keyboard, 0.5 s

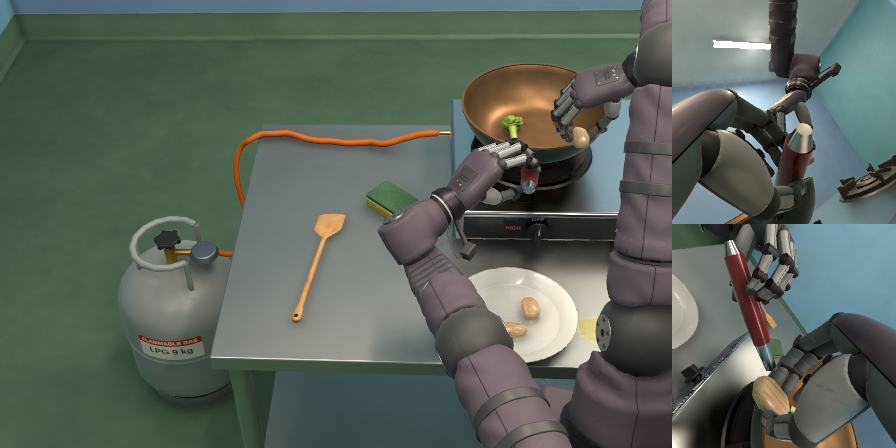R 387 1012 1324, -14 96 25, -99 -13 -6, 25, tips 13 19 140, 21 60 141, 4 59 141, -12 54 136, -27 57 121. L 279 1028 1225, 78 41 48, -32 91 -25, 22, tips 15 -25 140, 21 -62 141, 4 -62 140, -12 -56 136, -27 -59 121. Camera 1266, -3 67 74, 100 5 0

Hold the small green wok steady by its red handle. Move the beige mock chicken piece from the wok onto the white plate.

R> a13 f80 s81 k4 e9 j6 x15 L> x15
